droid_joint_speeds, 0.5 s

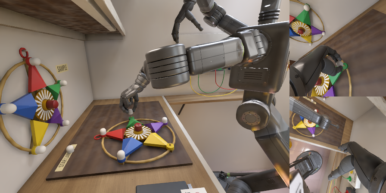R joints 125 -10 -70 76 -72 104 -119, 271 154 1271, -33 -24 -91, 78 48 -40, 96, tips 15 -12 123, 21 106 124, 4 106 125, -13 107 122, -28 104 102. L joints 67 78 -78 119 43 -90 103, 404 441 933, 0 1 -100, -52 -86 -1, 16, tips 15 -30 124, 24 -60 125, 6 -62 125, -10 -42 56, -22 -42 51. Torso joints 322. Base. Camera -117 823 1211, 69 -65 -31, -69 -72 -4

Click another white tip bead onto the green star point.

[0.00, 0.00, 0.00, 0.00, 0.00, 0.00, 0.00, 0.00, 0.000, 0.000, 0.000, 0.000, 0.000, 0.000, 0.000, 0.000, 0.000, 0.000, 0.000, 0.000, 0.000, 0.000, 0.000, -0.03, -0.02, -0.02, -0.01, -0.03, 0.03, 0.02, 0.99, 0.000, 0.000, 0.000, 0.000, 0.000, 0.000, 0.000, 0.000, 0.000, 0.000, 0.000, 0.000, 0.000, 0.000, 0.000, 0.000, 0.000, 0.000, 0.000]
